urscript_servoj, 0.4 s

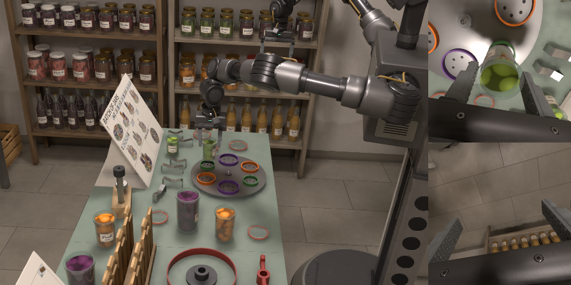R joints 135 44 -135 104 -72 27 -139, 501 -391 299, 0 0 -100, 98 19 0, 110. L joints 97 0 -123 53 -66 26 70, 651 114 119, 0 0 -100, 97 23 0, 58. Torso joints 733. Base. Camera 279 1583 993, 20 -84 -50, -97 -26 4
servoj([2.3576, 0.7646, -2.3564, 1.8202, -1.2546, 0.4740, -2.4211]) # right
rq_move(0) # right
servoj([1.6956, 0.0029, -2.1543, 0.9232, -1.1566, 0.4456, 1.2148]) # left
rq_move(122) # left
set_torso([0.733])
set_base([0.000, 0.000, 0.0000])

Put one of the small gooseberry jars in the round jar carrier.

servoj([2.3579, 0.7662, -2.3568, 1.8205, -1.2544, 0.4743, -2.4222]) # right
servoj([1.6650, -0.0353, -2.1829, 0.8448, -1.1413, 0.4643, 1.1930]) # left
rq_move(144) # left
